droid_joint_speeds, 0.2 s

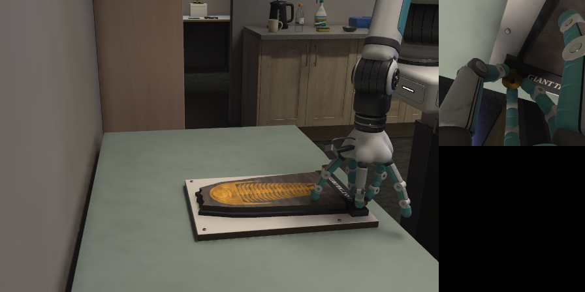R joints -47 32 124 1 24 169, 346 314 902, 0 0 -100, -53 -85 0, 25, tips 0 -20 147, 89 -29 145, 12 17 147, -11 16 146, -89 -29 145. Torso joints 762. Base. Camera 778 1144 1332, -15 -93 -34, -99 16 1

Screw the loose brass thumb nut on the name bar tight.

[0.00, 0.00, 0.00, 0.00, 0.01, -0.16, 0.86, 0.000, -0.026, 0.013, 0.000, 0.000, 0.000, 0.022, 0.018, 0.013, -0.013, 0.016, 0.006, 0.000, 0.000, 0.000, 0.000, 0.000, 0.000, 0.00]
